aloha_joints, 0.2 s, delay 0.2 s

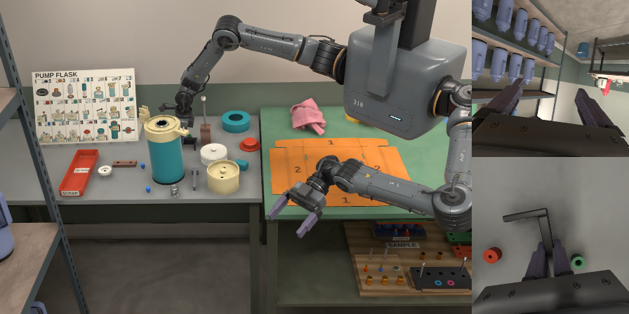R joints 117 49 140 80 20 18 -1, 315 -743 756, 12 -13 -98, -73 -68 0, 15. L joints 70 28 -96 117 -12 -90 108, 537 20 924, 92 0 -39, 0 100 0, 94. Torso joints 335. Base. Camera 1350 692 1876, -56 -60 -57, -72 70 -3
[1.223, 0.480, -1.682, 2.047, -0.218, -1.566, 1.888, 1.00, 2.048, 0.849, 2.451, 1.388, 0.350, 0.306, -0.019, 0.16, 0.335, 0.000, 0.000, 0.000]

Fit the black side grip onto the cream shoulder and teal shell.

[1.223, 0.480, -1.682, 2.046, -0.218, -1.566, 1.888, 1.00, 2.072, 0.837, 2.428, 1.402, 0.355, 0.311, -0.018, 0.11, 0.335, 0.000, 0.000, 0.000]
